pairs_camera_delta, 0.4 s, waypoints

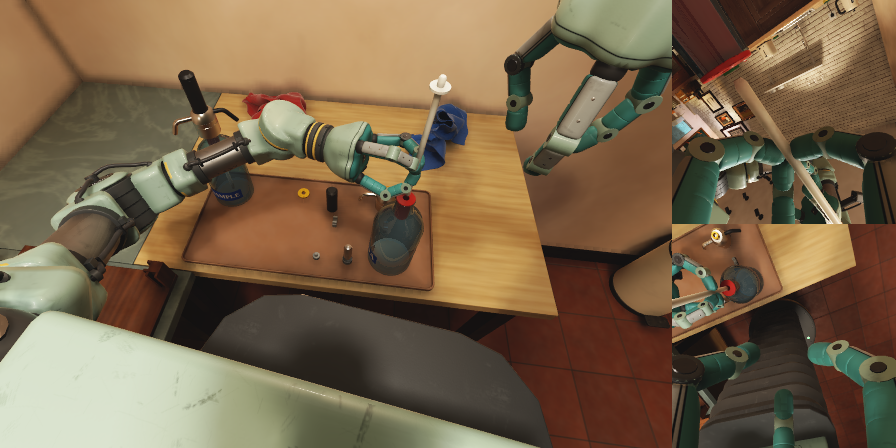R 196 -80 302, 0 54 84, 50 73 -47, 47, tips 0 -32 146, 27 16 146, -28 16 146. L 126 -77 476, 91 33 -24, 41 -77 50, 3, tips 0 14 132, 5 -4 132, -7 -5 131. Base. Head 14 57. Camera 1475, 0 -54 -84

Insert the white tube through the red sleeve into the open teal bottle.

R: position x=+1 y=+0 z=+1 rotation rx=+0.2 ry=-0.3 rz=+0.1 grip=-1 thumb thumb_x=+0 thumb_y=+1 thumb_z=+0 index index_x=+1 index_y=+0 index_z=+0 middle middle_x=+1 middle_y=+0 middle_z=+0 | L: position x=-1 y=+11 z=+18 rotation rx=-0.4 ry=+0.3 rz=-0.2 grip=-3 thumb thumb_x=+1 thumb_y=-11 thumb_z=-8 index index_x=-8 index_y=+8 index_z=-6 middle middle_x=+10 middle_y=+7 middle_z=-9 | base forward=+0 left=+0 turn_left=+0.0 | head pan=-0.1 tilt=-0.2
